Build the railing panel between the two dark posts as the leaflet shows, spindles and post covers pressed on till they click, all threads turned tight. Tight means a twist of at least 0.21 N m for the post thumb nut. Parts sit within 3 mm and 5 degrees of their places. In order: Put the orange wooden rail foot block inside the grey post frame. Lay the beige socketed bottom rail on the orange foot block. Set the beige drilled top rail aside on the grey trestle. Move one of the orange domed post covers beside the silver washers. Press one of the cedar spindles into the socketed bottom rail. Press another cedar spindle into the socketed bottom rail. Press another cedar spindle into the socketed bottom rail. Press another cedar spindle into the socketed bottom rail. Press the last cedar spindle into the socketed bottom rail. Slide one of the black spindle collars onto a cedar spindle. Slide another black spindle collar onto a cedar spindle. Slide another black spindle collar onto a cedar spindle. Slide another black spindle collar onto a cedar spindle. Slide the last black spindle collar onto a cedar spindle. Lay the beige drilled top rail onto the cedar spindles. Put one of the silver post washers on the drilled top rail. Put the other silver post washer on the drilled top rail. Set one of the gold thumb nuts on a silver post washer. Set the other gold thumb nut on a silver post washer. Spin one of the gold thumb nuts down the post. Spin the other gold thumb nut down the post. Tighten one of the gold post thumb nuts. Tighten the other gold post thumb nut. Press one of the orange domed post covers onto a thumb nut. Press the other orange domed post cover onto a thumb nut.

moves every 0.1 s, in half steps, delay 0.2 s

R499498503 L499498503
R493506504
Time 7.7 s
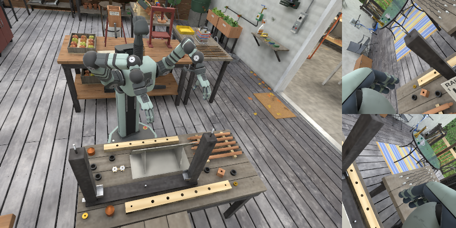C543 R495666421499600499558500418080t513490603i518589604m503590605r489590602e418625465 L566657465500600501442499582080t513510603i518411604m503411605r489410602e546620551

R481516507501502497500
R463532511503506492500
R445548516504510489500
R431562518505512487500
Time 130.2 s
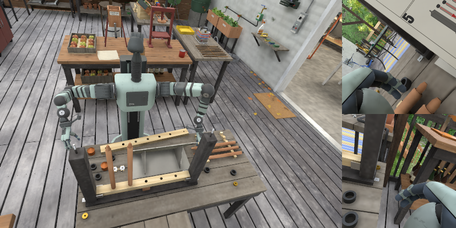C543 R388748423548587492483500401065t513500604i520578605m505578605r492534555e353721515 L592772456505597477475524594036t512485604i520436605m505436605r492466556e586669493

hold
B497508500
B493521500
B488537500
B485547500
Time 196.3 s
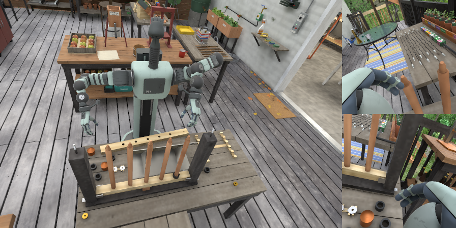C543 R414728440548587492483500401065t513500604i520578605m505578605r492534555e379701531 L543664414459589478452499588054t513494604i520427606m505428605r492466555e587619505

R503458501e500458500 L501458502e499458498
R501460502e500458500 L501460502e501458497
R501470502e504464503 L502470504e505462496
R502482504e504480503 L502484504
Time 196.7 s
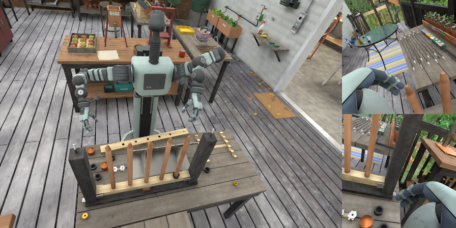C543 R414719440548587492483500401065t513500604i520578605m505578605r492534555e379692531 L543655414459589478452499588054t513494604i520427606m505428605r492466555e587611505

R502494504
hold
hold
hold
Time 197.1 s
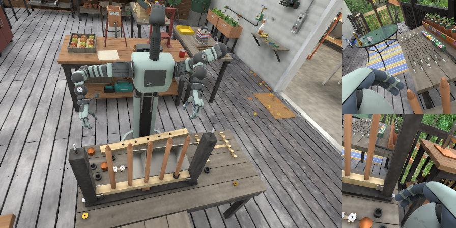C543 R414714440548587492483500401065t513500604i520578605m505578605r492534555e380687532 L543650414459589478452499588054t513494604i520427606m505428605r492466555e587606504

L512510510m500499500
L526524516501500502500t500504500i500496500m500496500
L548546526
L563564534502498504500
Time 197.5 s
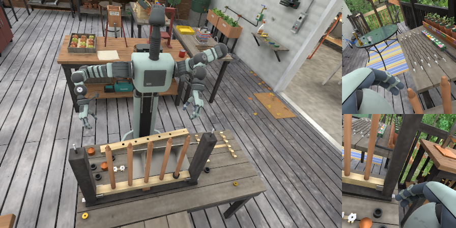C543 R414714440548587492483500401065t513500604i520578605m505578605r492534555e380687532 L544652415459589478452499588054t513494604i520427606m505427605r492466555e588606505

L572578538
L577584538502498504500
L576590537
L574590533502498504500
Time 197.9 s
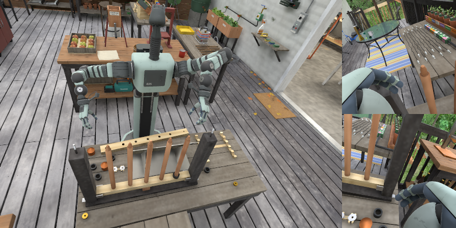C543 R414714440548587492484500401065t513500604i520578605m505578605r492534555e380687532 L557666421457588479451497587061t513498604i520424606m505424605r492466555e599613510

L572594529504496503500
L570598521504496503500
L565602515503496501500e534570519
L563604510503494501500
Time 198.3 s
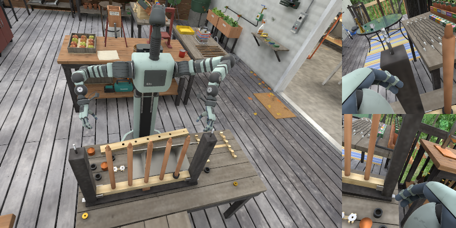C543 R414714440548587492483500401065t513500604i520578605m505578605r492534555e380687532 L571683427456587479450495586061t513498604i520424606m505424605r492466555e611627518

L557606503503494501500
L553606499503494501500
L551608495504494500500
L550610493504492500500
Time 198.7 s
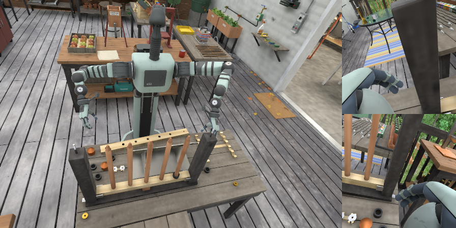C543 R414714440548587492483500401065t513500604i520578605m505578605r492534555e380687531 L585707428455587480447492584061t513498604i520424606m505424605r492466555e617640521

L548610490504490498500
L548608488504490498500
L548608488501490497500
L547608491501490497500
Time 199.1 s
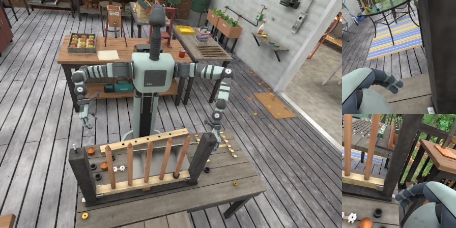C543 R414714440548587492483500401065t513500604i520578605m505578605r492534555e380687531 L595731426457588480442489581061t513498604i520424606m505424605r492466555e618648515

L545608492501488497500e488562457
L540610491501488497500
L535610494501488497500
L527606496498490496500
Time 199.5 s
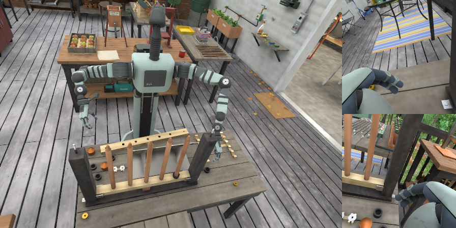C543 R414714440548587492483500401065t513500604i520578605m505578605r492534555e380687531 L605754423459589478436489576061t513498604i520424606m505424605r492466555e615659506

L518598500498492496500
L512584501499494498500
L504558500
L500538500
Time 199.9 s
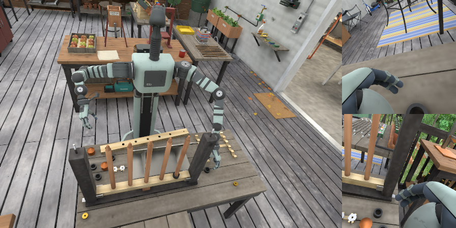C543 R414714440548587492483500401065t513500604i520578605m505578605r492534555e379688531 L610776422462589476431490572061t513498604i520424606m505424605r492466555e609674497

L500516500
hold
hold
hold
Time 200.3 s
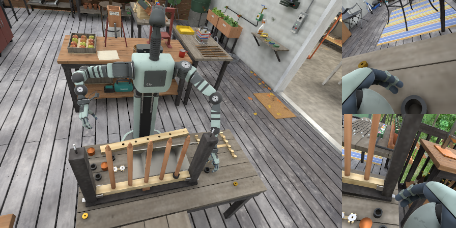C543 R414714440548587492483500401065t513500604i520578605m505578605r492534555e379688531 L611783422462589475430490571061t513498604i520424606m505424605r492466555e605683495

hold
hold
L498498501
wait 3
L498504501t500496500i500502500m500503500
L497512499t500492500i500506500m500507500
L495522498t500489500i500509500m500510500
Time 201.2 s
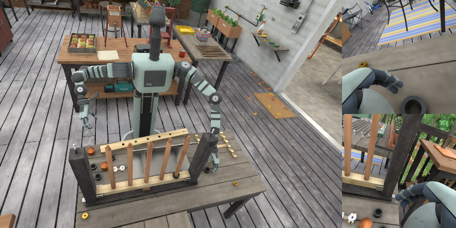C543 R414714440548587492483500401065t513500604i520578605m505578605r492534555e379688531 L610783422463589475430490571061t513498604i520424606m505424605r492466555e605682494

L496528500t500488500i500511500m500511500
L496526500t500490500i500511500m500510500
L497518499t500497500i500501500m500502500
L498508501t500493499i500501499m500503499r500500498
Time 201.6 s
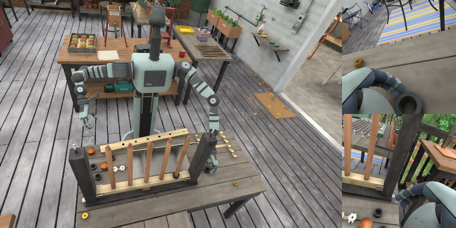C543 R414714440548587492483500401065t513500604i520578605m505578605r492534555e379688531 L609788421463589476430490571039t513486604i520434606m505435605r492466555e602686493

Lt501486497i499503499m500504498
Lt500491499i499503500m500503499r500500497
L501500502t500491499i499505500m500506499
Lr500500498
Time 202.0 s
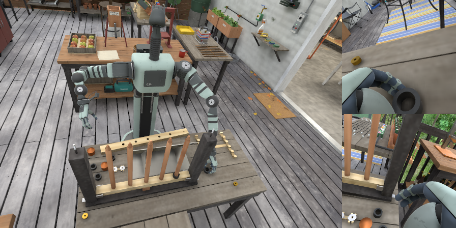C543 R414714440548587492483500401065t513500604i520578605m505578605r492534555e379688531 L609790421463589476430490571036t513484604i520435605m505436605r492466554e601689493

Lt500490498i500506499m500507499r500500498
Lt500491498i500505499m500505499r500500498
Li500504499r500500498
L501498502t500490498r500500498
L501488502r500499498
L501474502
L500448500502502499500
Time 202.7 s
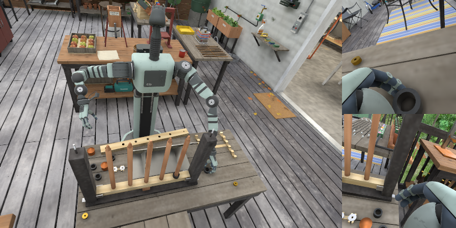C543 R414714440548587492483500401065t513500604i520578605m505578605r492534555e379688531 L609790421463589475430490571036t513485604i520436605m505437605r492466550e601689493

L495424504503504501500r500499499e537432517
L490400507501506502500e544416532
L486388511502510504500
L481384516504512503500t500489499i499505500m500506499r500499499
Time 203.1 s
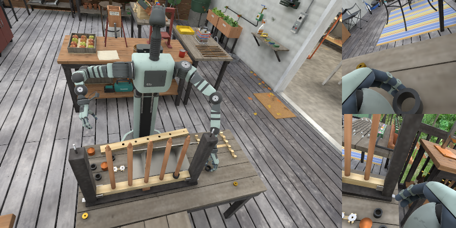C543 R414714440548587492484500401065t513500604i520578605m505578605r492534555e379687532 L609780421463590477431490572036t513484604i520436605m505436605r492465548e606680494

L477382520504514505500t500487498
L471382523504514505500t501486497i499506499m500507498
L468382525503514505500
L460384522502516504500i499507499e516444555
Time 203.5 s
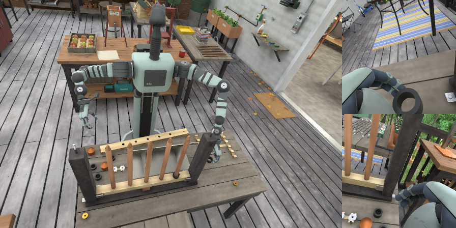C543 R414714440548587492483500401065t513500604i520578605m505578605r492534555e380687532 L606760424460590481436488576035t513484604i520435605m505436605r492464547e614661503

L456386519502516504500e509454547
L449386514501514502500e502454537
L444388507501512502500e496456520
L437392499501512502500
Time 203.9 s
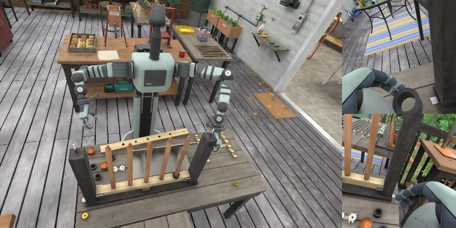C543 R414714440548587492483500401065t513500604i520578605m505578605r492534555e380687532 L597732429455589487446485583035t513484604i520436605m505436605r492464547e618649515

L433394495500512500500
L427400491500512500500t500489498i500505499m500506498
L421402488500512500500t500491499i500504499m500505499
L416408483500512500500
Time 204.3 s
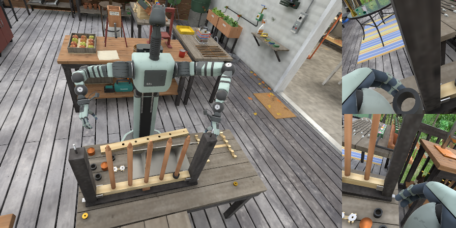C543 R414714440548587492483500401065t513500604i520578605m505578605r492534555e380687532 L585710430454588491453485587035t513484604i520436605m505437605r492464547e616639518

L413412478497510499500
L410418475497510499500
L406422472499508498500
L405426469499508498500
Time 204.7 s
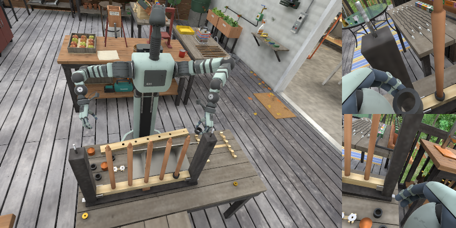C543 R414714440548587492483500401065t513500604i520578605m505578605r492534555e380687532 L568690426454589494460485591036t513484604i520436605m505436605r492464547e609626512

L403430465497508499500e436456451
L403432461497508499500e431464449
L404438458497506499500
L408442449496504500500
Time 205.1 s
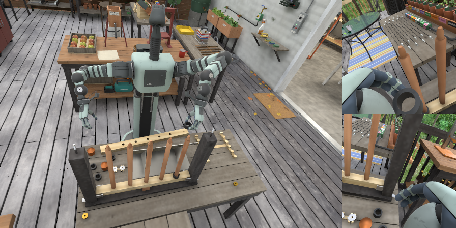C543 R414714440548587492483500401065t513500604i520578605m505578605r492534555e380687532 L547675419455589496466487593036t513484604i520436605m505436605r492464547e596615502

L418450442495504498500
L441468433
L464484426497504499500
L490502425
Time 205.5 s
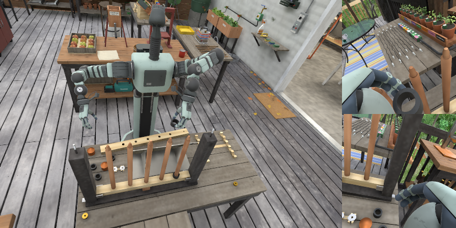C543 R414714440548587492483500401065t513500604i520578605m505578605r492534555e380687532 L528663408456590496469489594036t513484604i520436605m505436605r492464547e579609492

L508512434
L512514452
L509510473
L505504491
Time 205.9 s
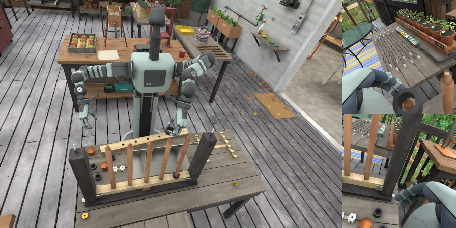C543 R414714440548587492483500401065t513500604i520578605m505578605r492534555e380687532 L524663393456590497471490595036t513484604i520436605m505436605r492464547e567612482

hold
hold
hold
L503498501
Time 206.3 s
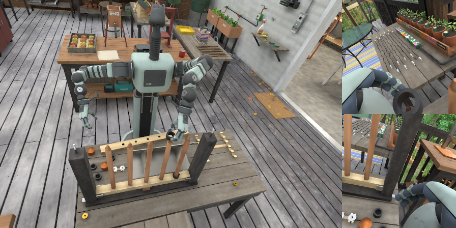C543 R414714440548587492483500401065t513500604i520578605m505578605r492534555e380687532 L524664389456590496471490595036t513484604i520436605m505436605r492464547e566614480

hold
L502502504
L504508505
L506520504
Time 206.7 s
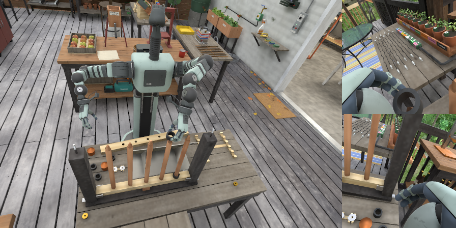C543 R414714440548587492483500401065t513500604i520578605m505578605r492534555e380687532 L525664388456590496471490595036t513484604i520436605m505436605r492464547e565614480

L507534501
L507544501
L504550503
L502558504
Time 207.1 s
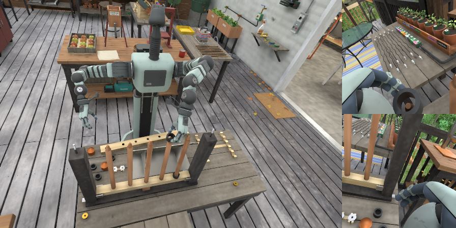C543 R414714440548587492483500401065t513500604i520578605m505578605r492534555e380687532 L525669389456590496471490595036t513484604i520436605m505436605r492464547e567616479

L501568502
L501584502
L501602502e515554475
L502614504
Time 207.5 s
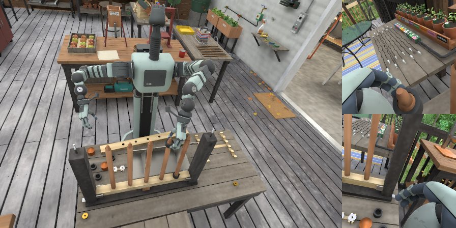C543 R414714440548587492483500401065t513500604i520578605m505578605r492534555e380687532 L525681388456590496471490595036t513484604i520436605m505436605r492464547e570621477

L502618504
L502618504
L502620504
L502618504
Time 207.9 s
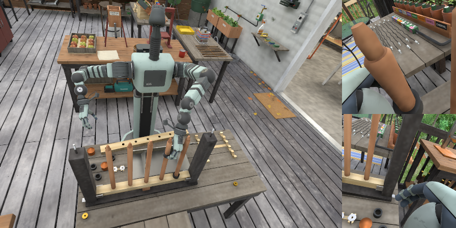C543 R414714440548587492483500401065t513500604i520578605m505578605r492534555e380687532 L525704389456590496471490595036t513484604i520436605m505436605r492464547e572632471

L501618502
L501618502
L502616504
L502604504
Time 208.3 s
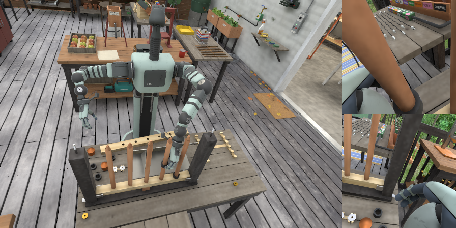C543 R414714440548587492483500401065t513500604i520578605m505578605r492534555e380687532 L525726389456590496471490595036t513484604i520436605m505436605r492464547e571647466

L502586504
L499560503
L501534502
L501516502
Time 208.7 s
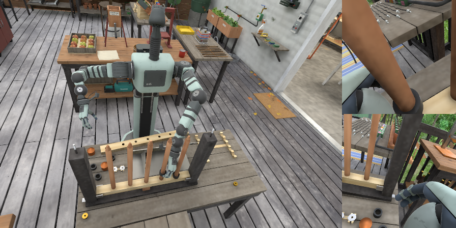C543 R414714440548587492483500401065t513500604i520578605m505578605r492534555e380687532 L525752389456590496471490595036t513484604i520436605m505436605r492464547e567663464

hold
hold
hold
R507512501500506500500t500502500m500499500 L501496502t500495499i500502500m500503499
